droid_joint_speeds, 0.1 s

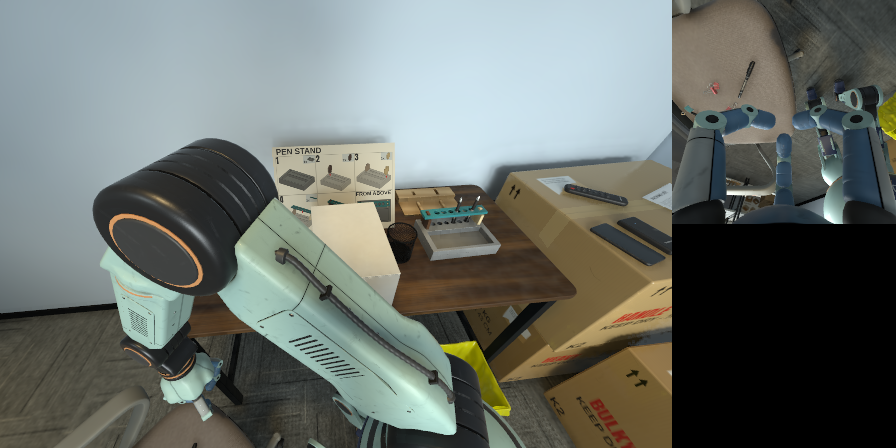R joints -18 26 116 5 29 152, 372 160 709, -7 9 -99, -75 -66 -1, 22, tips 0 -19 132, 16 10 132, -16 10 132. Torso joints 128. Base. Head -58 42. Camera 33 139 1384, 40 -63 -67, -85 -53 0

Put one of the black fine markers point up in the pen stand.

[-0.29, 0.71, -0.56, -0.08, -0.02, 0.45, 0.85, 0.000, 0.000, 0.000, 0.000, 0.000, 0.000, 0.000, 0.000, 0.000, 0.000, 0.000, 0.000, 0.00, 0.00, 0.00]
